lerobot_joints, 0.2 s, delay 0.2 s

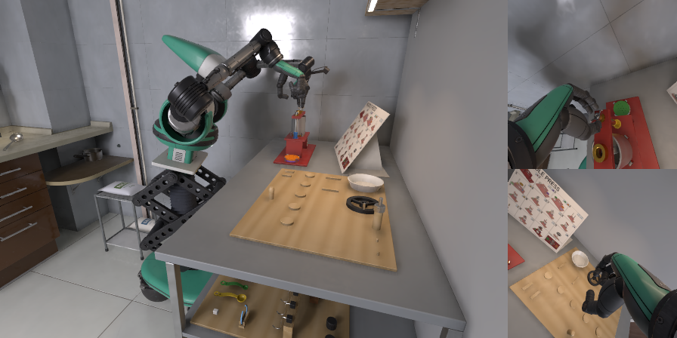R joints 151 66 -95 114 -86 90 -132, 471 -235 328, 6 0 -100, 100 1 6, 17, tips 17 24 106, 17 70 108, 6 43 74, -10 40 66, -21 39 59. L joints 149 25 -126 77 105 -114 131, 553 238 250, 0 0 -100, 14 -99 0, 22, tips 15 -28 124, 24 -65 126, 6 -65 126, -10 -40 66, -21 -39 60. Torso joints 163. Base. Camera 393 -1259 447, -5 94 -35, 100 6 0
{"right_j1.pos": 151.0, "right_j2.pos": 66.0, "right_j3.pos": -94.7, "right_j4.pos": 114.4, "right_j5.pos": -86.1, "right_j6.pos": 90.4, "right_j7.pos": -132.3, "right_grip.pos": 18, "right_thumb_x.pos": 16.7, "right_thumb_y.pos": 24.4, "right_thumb_z.pos": 106.2, "right_index_x.pos": 17.0, "right_index_y.pos": 69.6, "right_index_z.pos": 107.9, "right_middle_x.pos": 5.9, "right_middle_y.pos": 43.3, "right_middle_z.pos": 74.1, "right_ring_x.pos": -9.5, "right_ring_y.pos": 39.9, "right_ring_z.pos": 65.7, "right_little_x.pos": -21.0, "right_little_y.pos": 38.8, "right_little_z.pos": 59.4, "left_j1.pos": 148.7, "left_j2.pos": 24.6, "left_j3.pos": -126.2, "left_j4.pos": 77.4, "left_j5.pos": 104.9, "left_j6.pos": -114.5, "left_j7.pos": 131.0, "left_grip.pos": 22, "left_thumb_x.pos": 15.2, "left_thumb_y.pos": -28.1, "left_thumb_z.pos": 124.1, "left_index_x.pos": 23.9, "left_index_y.pos": -64.7, "left_index_z.pos": 125.7, "left_middle_x.pos": 6.0, "left_middle_y.pos": -64.6, "left_middle_z.pos": 125.6, "left_ring_x.pos": -9.6, "left_ring_y.pos": -40.0, "left_ring_z.pos": 66.3, "left_little_x.pos": -21.4, "left_little_y.pos": -38.8, "left_little_z.pos": 59.8, "t1.pos": 162.7, "forward.pos": 0.0, "left.pos": 0.0, "turn_left.pos": 0.0}

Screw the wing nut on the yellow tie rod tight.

{"right_j1.pos": 151.1, "right_j2.pos": 66.0, "right_j3.pos": -94.7, "right_j4.pos": 114.5, "right_j5.pos": -86.1, "right_j6.pos": 90.5, "right_j7.pos": -132.2, "right_grip.pos": 18, "right_thumb_x.pos": 16.6, "right_thumb_y.pos": 24.4, "right_thumb_z.pos": 106.1, "right_index_x.pos": 17.0, "right_index_y.pos": 68.8, "right_index_z.pos": 107.8, "right_middle_x.pos": 5.7, "right_middle_y.pos": 43.3, "right_middle_z.pos": 74.0, "right_ring_x.pos": -9.5, "right_ring_y.pos": 39.9, "right_ring_z.pos": 65.7, "right_little_x.pos": -20.8, "right_little_y.pos": 38.8, "right_little_z.pos": 59.4, "left_j1.pos": 151.6, "left_j2.pos": 31.8, "left_j3.pos": -125.0, "left_j4.pos": 90.3, "left_j5.pos": 97.0, "left_j6.pos": -105.2, "left_j7.pos": 118.7, "left_grip.pos": 8, "left_thumb_x.pos": 15.2, "left_thumb_y.pos": -33.8, "left_thumb_z.pos": 124.2, "left_index_x.pos": 23.5, "left_index_y.pos": -57.5, "left_index_z.pos": 124.8, "left_middle_x.pos": 6.0, "left_middle_y.pos": -58.0, "left_middle_z.pos": 124.6, "left_ring_x.pos": -10.6, "left_ring_y.pos": -40.0, "left_ring_z.pos": 66.3, "left_little_x.pos": -21.2, "left_little_y.pos": -38.8, "left_little_z.pos": 59.8, "t1.pos": 162.4, "forward.pos": 0.0, "left.pos": 0.0, "turn_left.pos": 0.0}
